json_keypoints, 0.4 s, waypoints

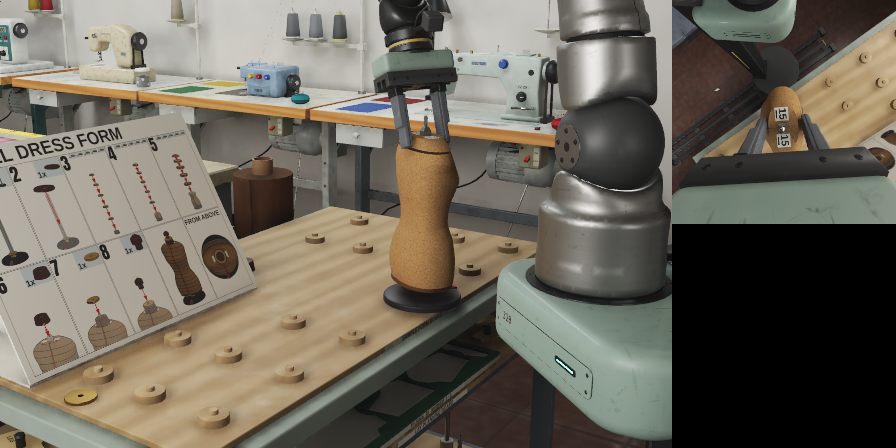R 141 -317 257, -7 33 -94, 99 17 -1, 49. Base. Camera 580 881 492, -24 -93 -27, -97 25 -1
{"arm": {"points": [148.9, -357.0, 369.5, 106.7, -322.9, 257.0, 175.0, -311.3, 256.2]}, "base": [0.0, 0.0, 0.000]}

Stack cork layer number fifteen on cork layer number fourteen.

{"arm": {"points": [149.0, -356.8, 368.8, 100.2, -323.7, 256.5, 181.3, -310.1, 255.4]}}
